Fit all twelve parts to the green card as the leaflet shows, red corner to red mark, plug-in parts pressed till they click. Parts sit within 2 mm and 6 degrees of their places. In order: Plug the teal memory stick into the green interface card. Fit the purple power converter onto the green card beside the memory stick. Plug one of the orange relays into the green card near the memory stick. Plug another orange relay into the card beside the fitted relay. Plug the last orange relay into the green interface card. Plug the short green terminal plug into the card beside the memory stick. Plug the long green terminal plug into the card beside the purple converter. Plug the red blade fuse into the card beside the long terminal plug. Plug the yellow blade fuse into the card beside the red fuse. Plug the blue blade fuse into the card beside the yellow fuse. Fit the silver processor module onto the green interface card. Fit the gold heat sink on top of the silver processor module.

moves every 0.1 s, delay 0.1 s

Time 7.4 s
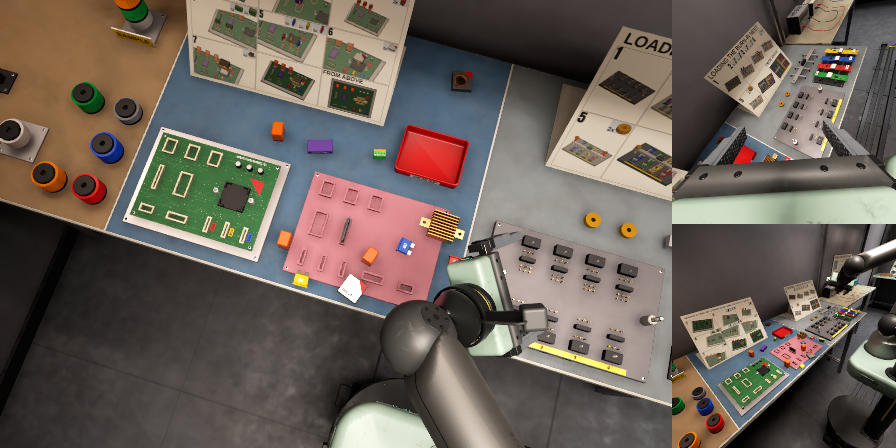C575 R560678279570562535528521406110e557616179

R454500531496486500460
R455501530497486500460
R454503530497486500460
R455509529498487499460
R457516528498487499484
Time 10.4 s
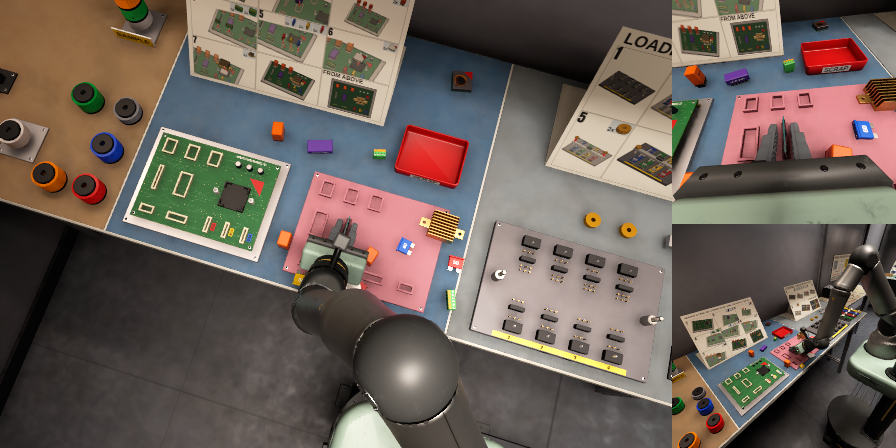C575 R506756316523562575596500471018e517636251

R500500500500500500482
hold
hold
hold
R500498500
R500493500
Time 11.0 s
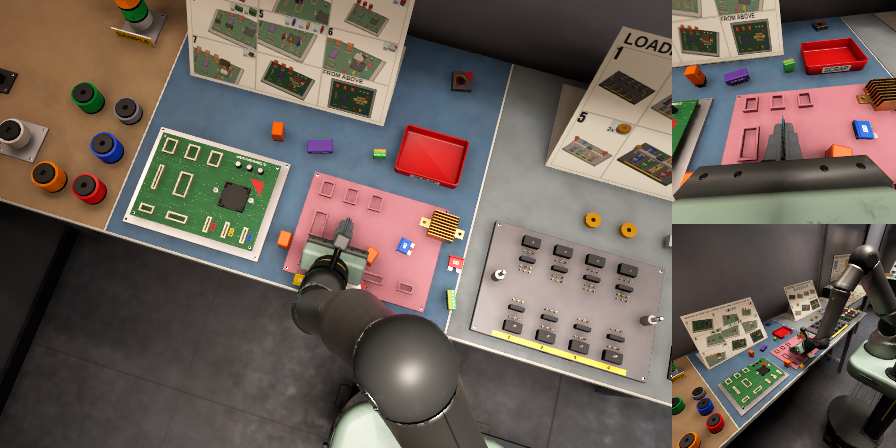C575 R506756316523562575596500471003e517636251

R500486500
R500479500
R500476499
R500484499
R500495500
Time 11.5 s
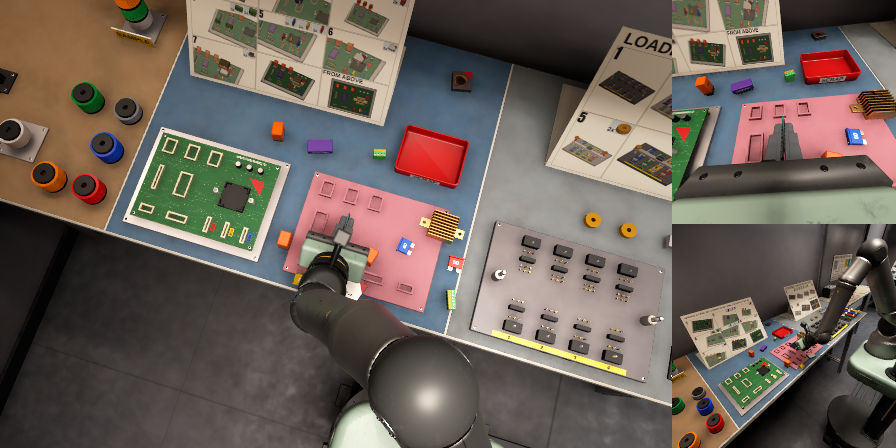C575 R506747316523562575596500471003e521630244

R500500501
hold
R498499501
R486491504
R472485508
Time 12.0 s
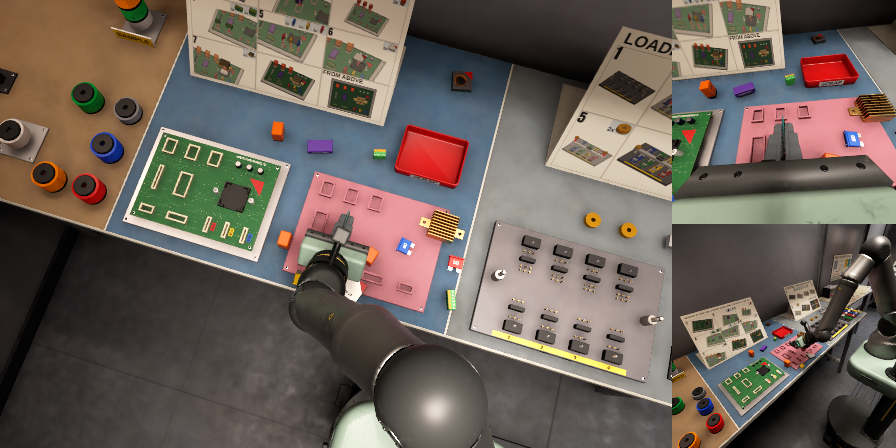C575 R505746317523562575596500471003e521629243

R460488511
R452495514
R449498515
R449499515
R448500515
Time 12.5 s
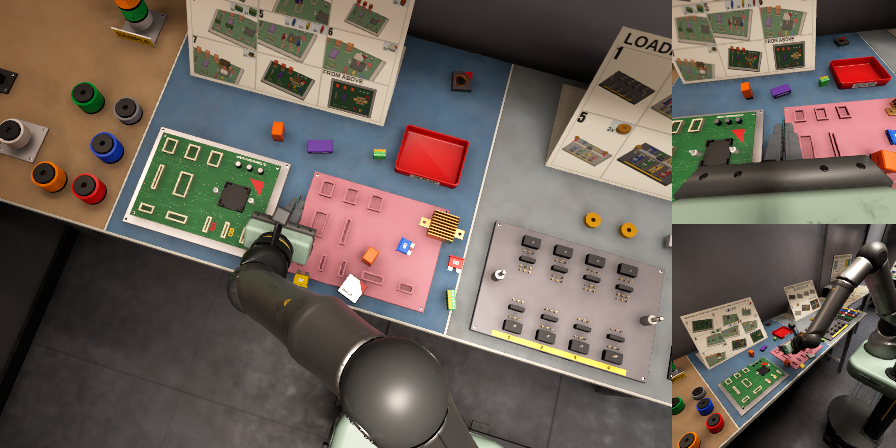C575 R480741324523562575596500470003e514633245

R448501514
R449500514
R449499515
R449500515
R449500515
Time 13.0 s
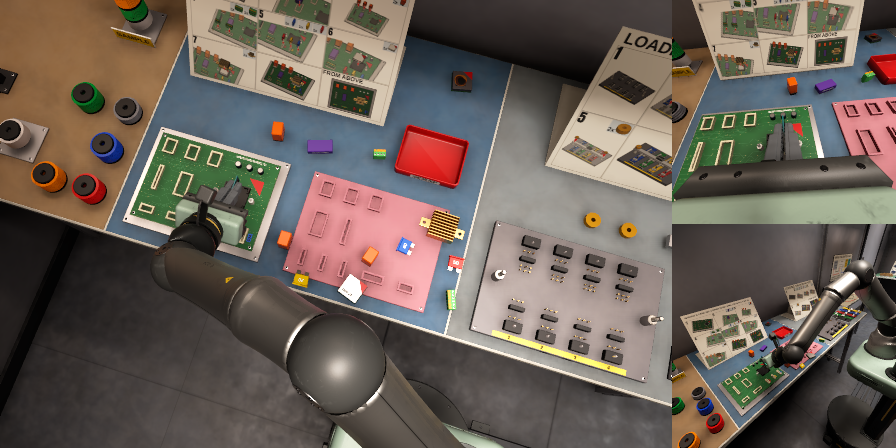C575 R451741332523562575595500470003e500647252

R449500515
R449500515
R449502515
R451505514
R462511511
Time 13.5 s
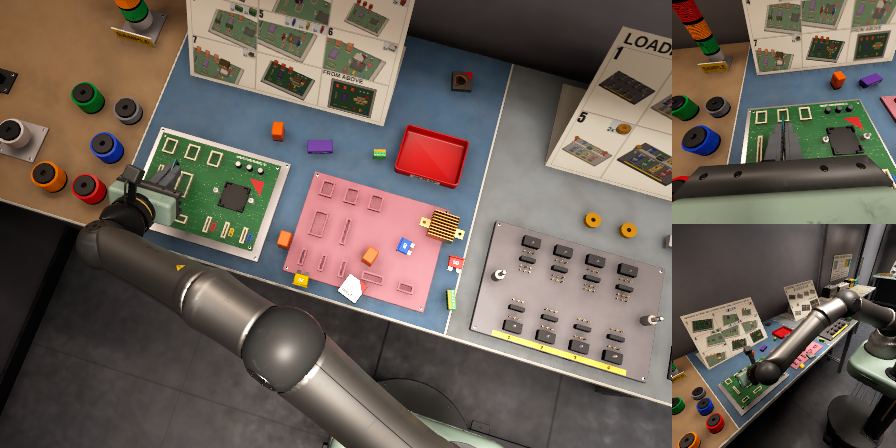C575 R423742340523562575595500470003e485668256

R475517507
R488516504
R496513502
R500507501
hold
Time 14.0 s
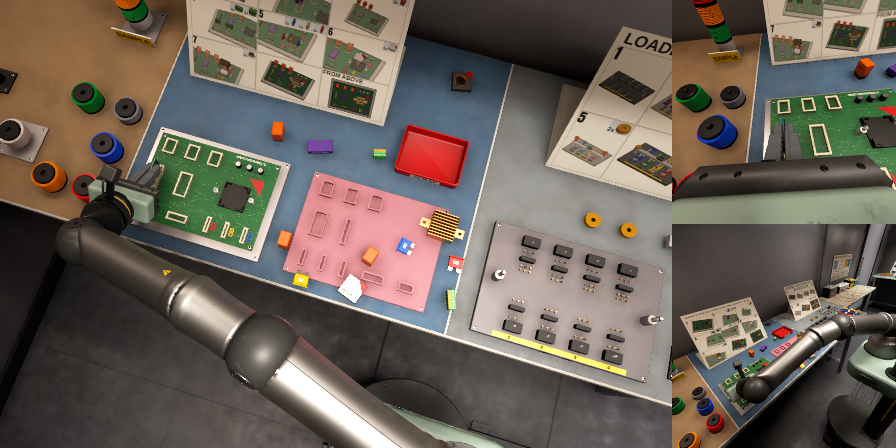C575 R414749343523562575596500471003e476688255

R500500500
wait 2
R501502500
R502503500
R501504501
R500505500
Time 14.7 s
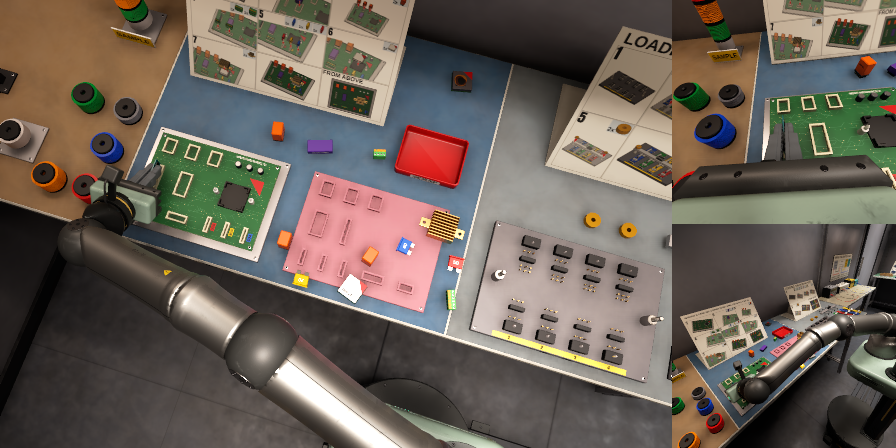C575 R414750343523561575596500471003e476688256

R500507500
R500510500
R500514500
R500519500
R500519500
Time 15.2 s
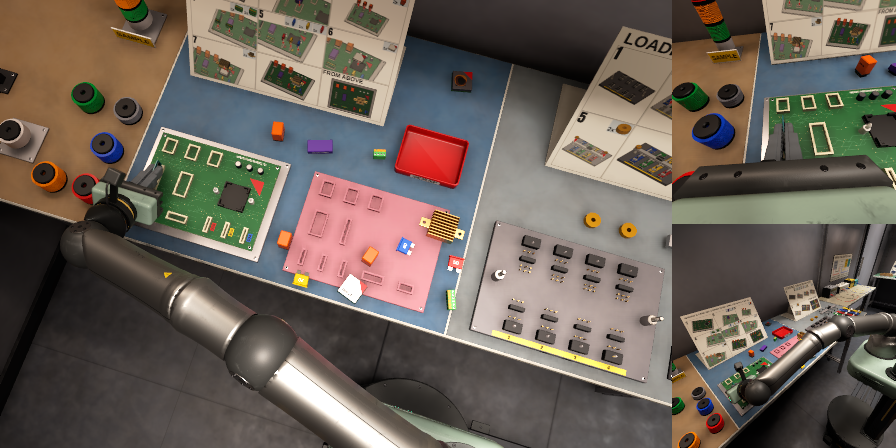C575 R414751343523560577596501471003e475690255

R500514500
hold
R500514500498500499500
hold
hold
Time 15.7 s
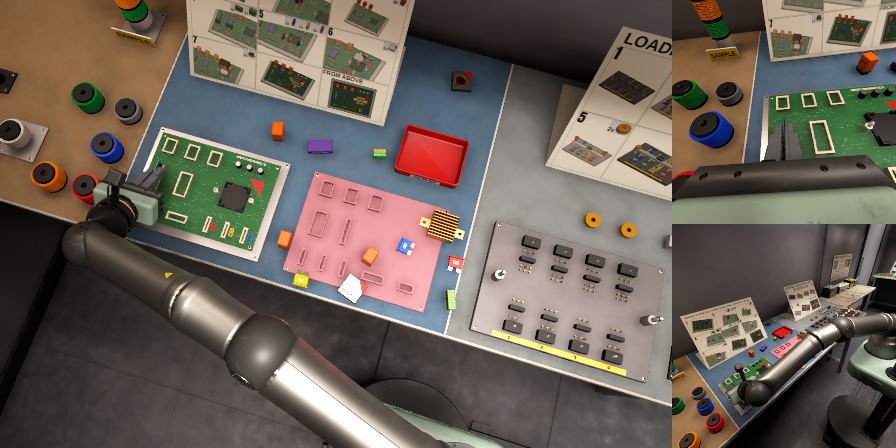C575 R414753343523561576596501470003e475691256

R500507500
R500501500499500500510
R500500500499500500500
hold
hold
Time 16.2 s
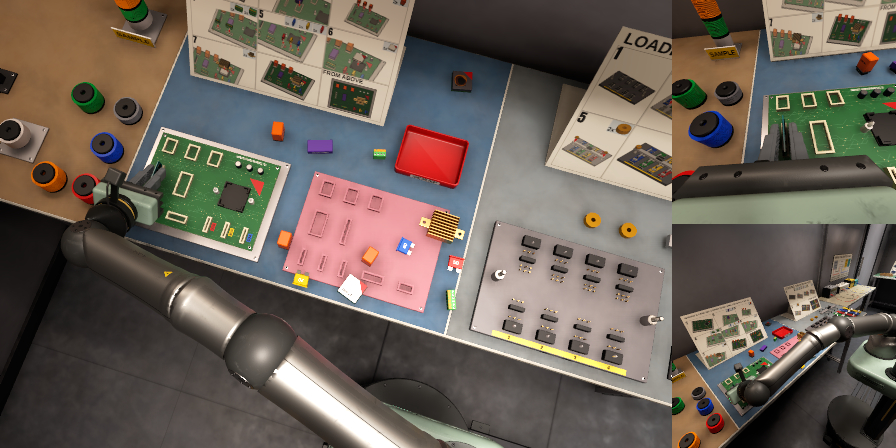C575 R414753343523561575596500471013e475690256

R500498500
R500487500
R502476501
R514475503500498500500
R527480506500496500540
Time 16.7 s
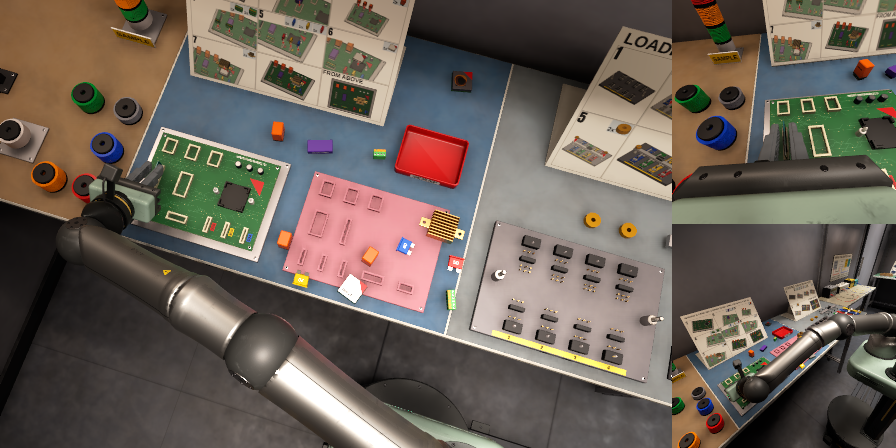C575 R414747343523561575596500470013e476687255

R540487509500495500540e532451509
R547495510500495500540e535455509
R550499511500495500500
R550500510499495500500
R551501510499495500500
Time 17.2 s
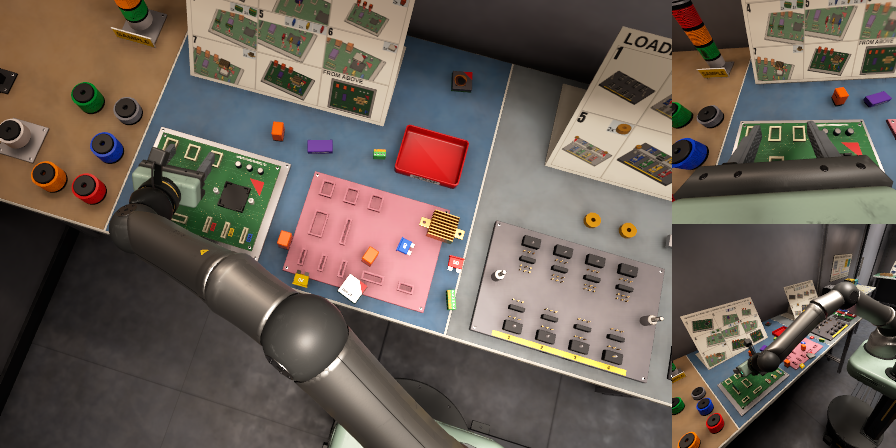C575 R436741348516561578598500479065e493661259

R551500511500495500500
R550500511500495500500
R550500511500496500500
R551500511500496500500
R550501510500495500500
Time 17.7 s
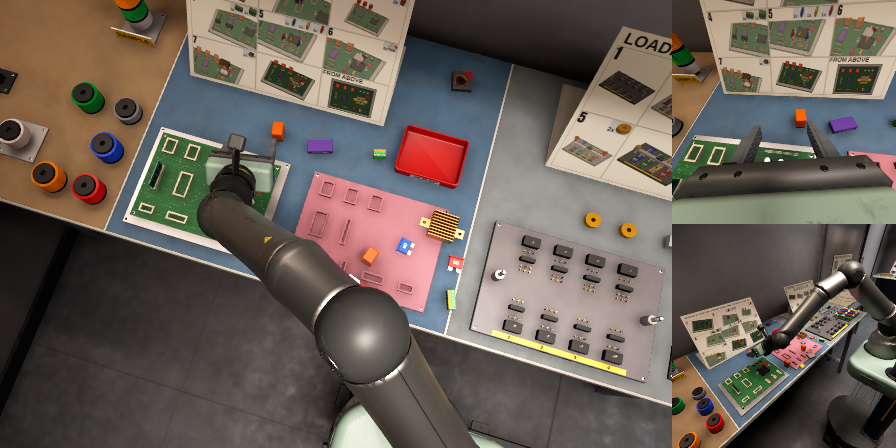C575 R465741354509561579599500489065e509647259

R550504511500495499500
R547508510500495499500
R535515508501495500500
R522519505501496500500
R509513502500497500500
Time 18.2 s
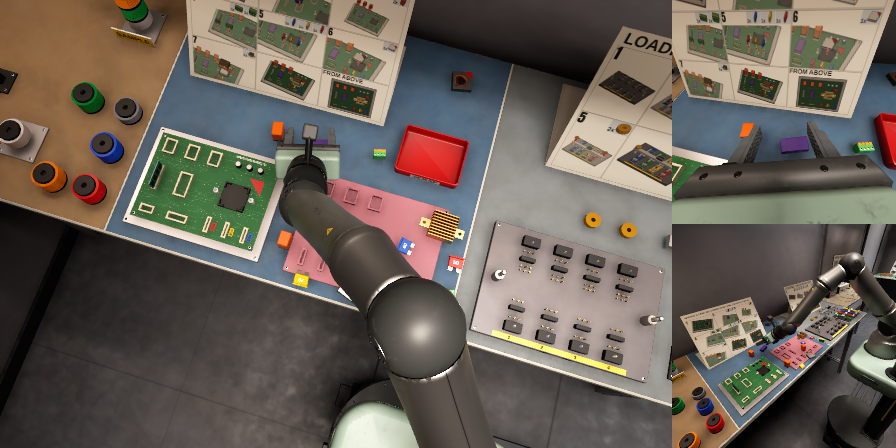C575 R490745359501560580600500499065e521642261

hold
hold
hold
R500509501
R500517501
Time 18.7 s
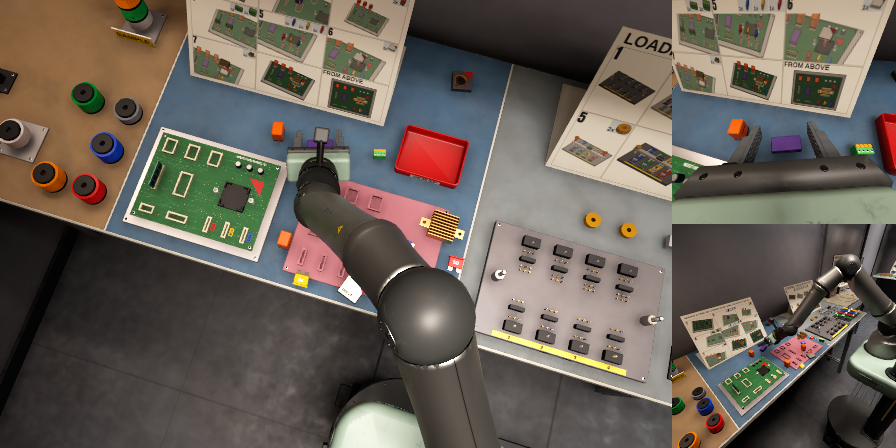C575 R492748360499560580600500501065e524643263

R500520500
R500517499
R500513500
R500509501
hold
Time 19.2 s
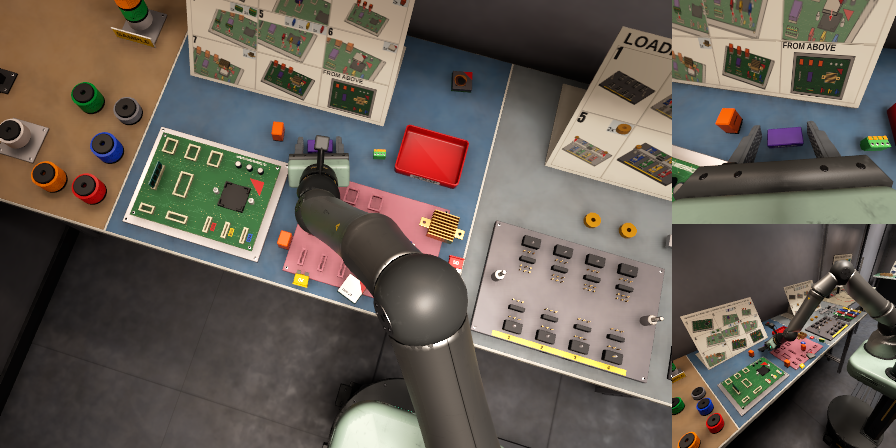C575 R492757360499560580600500501065e523649268

hold
hold
R500500500500500500460
R500500500500500500460
R500500499500500500460
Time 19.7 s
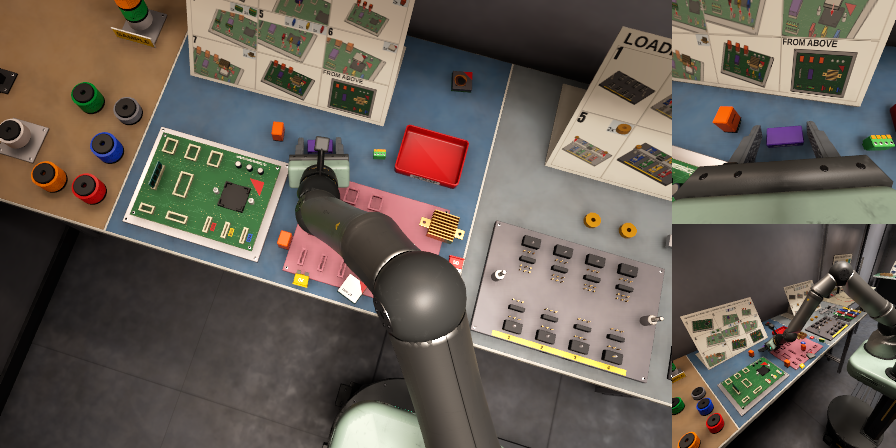C575 R492758360499560580600500501051e523650269

R500500500500500500490
R500496500500500500490
R500490500500500500490
R500482500
R500476500
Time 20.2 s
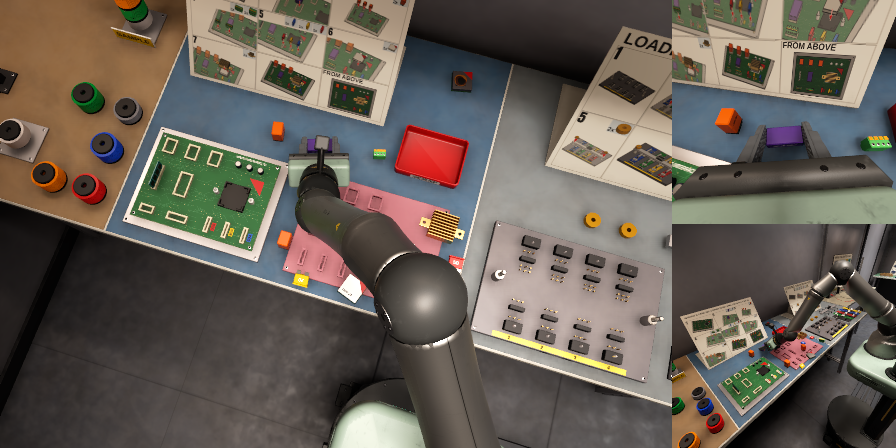C575 R492756360499560580600500501049e523648268

R500479499
R500490500
R500498501
hold
hold
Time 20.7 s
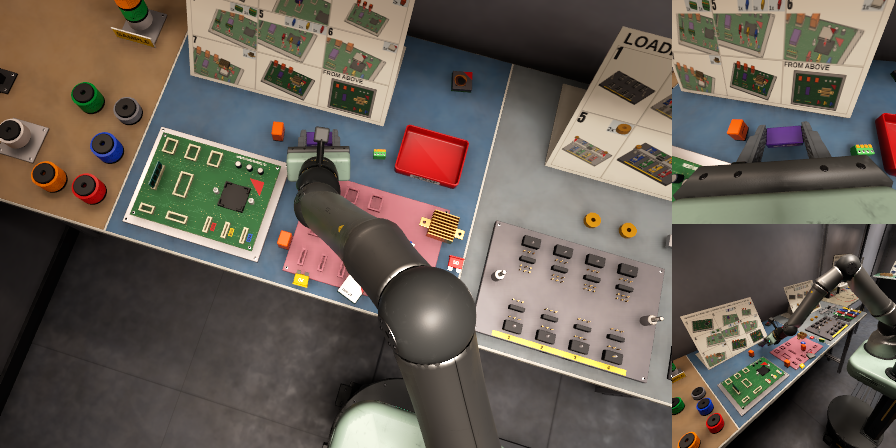C575 R493748360499560580600500501049e524644264

R487491496495491498500
R473483491490482497500
R461485486490478497500
R453493485491477497500
R450498484492477498500
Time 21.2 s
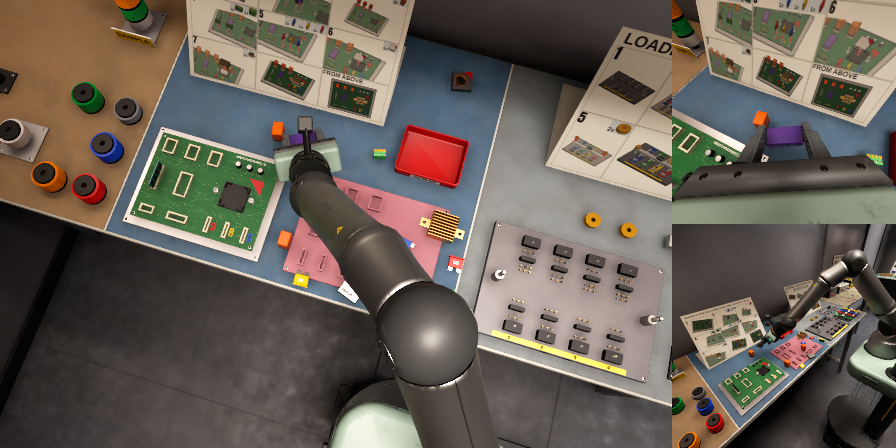C575 R482743356484569571597497524049e522639258

R448498483494476500500
R449500484497475501500
R450501484498475502500e501508510
R449500484500476503500e503510513
R447499483502476505500
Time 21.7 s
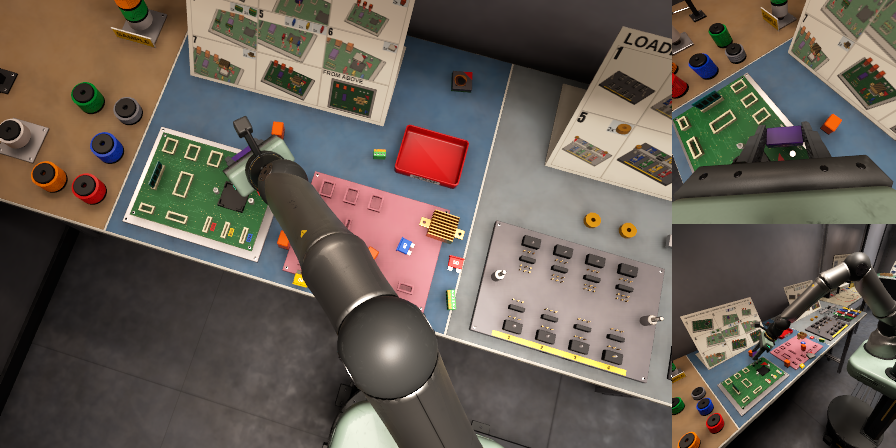C575 R454743347457575550576500565049e512642256

R451501485503476506500
R453502485504477508500
R461508487505478509500
R475512492506480510500
R488514497504488507500
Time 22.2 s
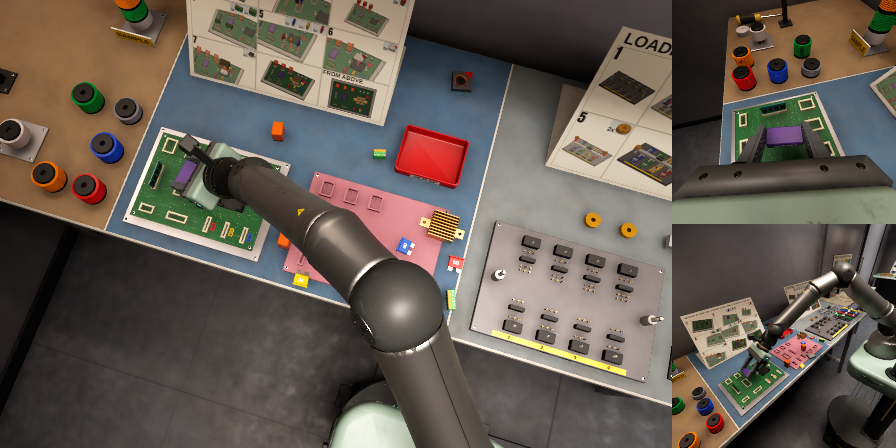C575 R427745338430566529539501592049e518652269

R497512500
R500507499
hold
hold
hold
